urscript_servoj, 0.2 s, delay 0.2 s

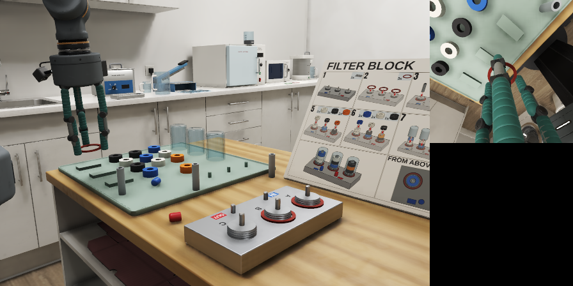R joints -79 97 4 132 -6 48 -25, 342 95 92, 7 5 -100, -17 -98 -6, 51. Torso joints 717. Base. Camera 40 -687 267, 64 74 -22, 75 -66 -2
servoj([-1.3783, 1.6921, 0.0687, 2.3011, -0.1091, 0.8388, -0.4439])
rq_move(154)
set_torso([0.717])
set_base([0.000, 0.000, 0.0000])

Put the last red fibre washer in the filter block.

servoj([-1.1493, 1.8005, 0.1262, 2.2078, -0.1633, 0.9186, -0.7718])
rq_move(161)
